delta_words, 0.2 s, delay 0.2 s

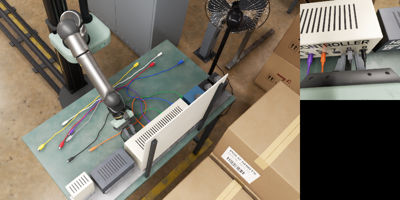R 8 1374 600, 46 74 -49, -73 0 -68, 24. Camera 2336, 6 86 51, 100 -7 0

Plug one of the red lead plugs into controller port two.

R left 2 up 5 away 3 tipaway 0 close 1
